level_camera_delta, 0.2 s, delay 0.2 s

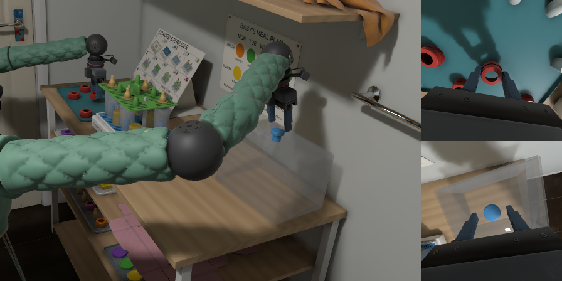R 262 554 1353, 22 97 13, 53 0 -85, 64. L -405 757 1972, 0 100 1, 52 1 -86, 46. Camera 798, 4 42 90, 99 -10 0

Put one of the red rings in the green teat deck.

R500500500 L531432440500500500490
